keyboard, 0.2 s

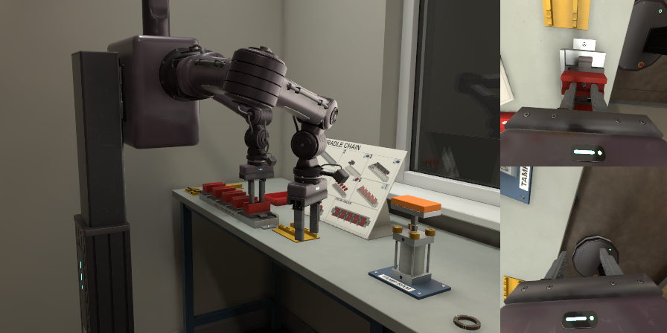R 133 341 1060, 0 100 0, -58 0 -81, 59. L 22 387 1562, 0 100 1, -88 0 -47, 26. Base. Camera 471, 0 17 98, 100 0 0

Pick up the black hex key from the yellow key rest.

-
